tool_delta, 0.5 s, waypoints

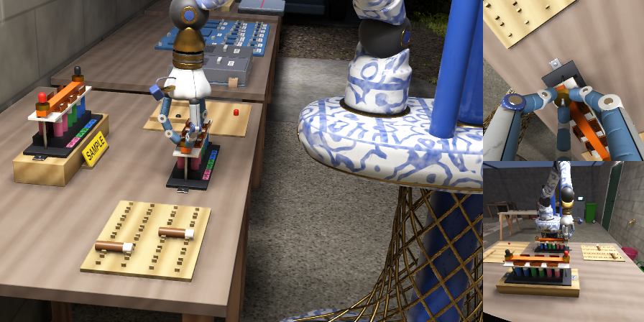R -88 453 1181, -1 100 1, -42 -1 91, 19, tips 0 -18 146, 15 9 146, -15 9 146. Base. Camera 557, 2 39 92, 100 -5 0

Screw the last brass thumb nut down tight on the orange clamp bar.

R500500498500501621485t500511495i487492493m512491493 B500500500
